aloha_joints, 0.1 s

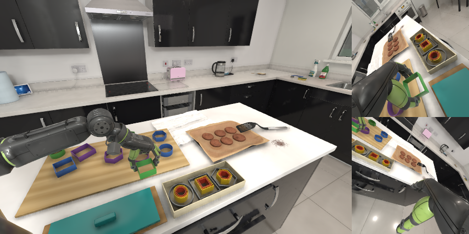R joints 84 55 -41 106 -88 96 -170, 449 -230 1198, 0 0 -100, 76 65 0, 96, tips 15 -12 123, 21 106 124, 4 106 125, -13 107 122, -28 104 102. L joints 101 95 -92 124 96 -61 -3, 380 346 1043, 0 1 -100, -85 53 0, 55, tips 15 -12 124, 23 -82 126, 7 -82 125, -10 -41 57, -21 -40 52. Torso joints 441. Base. Camera 100 48 1440, 76 46 -46, 52 -86 0
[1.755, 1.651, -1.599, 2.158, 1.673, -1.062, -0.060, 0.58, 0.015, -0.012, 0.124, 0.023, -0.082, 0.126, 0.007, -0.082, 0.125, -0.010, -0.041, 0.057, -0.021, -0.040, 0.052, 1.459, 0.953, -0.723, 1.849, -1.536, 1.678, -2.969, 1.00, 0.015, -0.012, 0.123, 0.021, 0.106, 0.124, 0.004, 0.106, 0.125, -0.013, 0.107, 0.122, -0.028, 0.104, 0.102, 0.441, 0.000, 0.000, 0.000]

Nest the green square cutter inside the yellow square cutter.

[1.729, 1.495, -1.586, 2.177, 1.576, -1.040, 0.131, 0.42, 0.016, -0.021, 0.123, 0.023, -0.077, 0.125, 0.006, -0.079, 0.124, -0.010, -0.041, 0.057, -0.021, -0.040, 0.052, 1.459, 0.953, -0.723, 1.849, -1.536, 1.677, -2.970, 1.00, 0.015, -0.012, 0.123, 0.021, 0.106, 0.124, 0.004, 0.106, 0.125, -0.013, 0.107, 0.122, -0.028, 0.104, 0.102, 0.441, 0.000, 0.000, 0.000]
